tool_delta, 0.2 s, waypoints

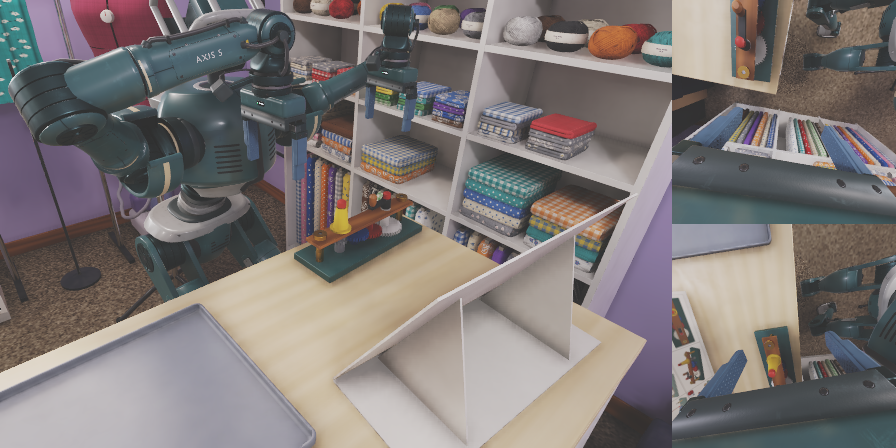R -96 290 695, 0 100 0, -74 0 67, 110. L 132 291 982, -1 100 -2, -64 1 77, 110. Base. Camera 520, 2 51 86, 100 -4 0

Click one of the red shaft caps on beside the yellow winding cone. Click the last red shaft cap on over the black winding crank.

R506502499500501500500 L495505498499500500500 B500500500
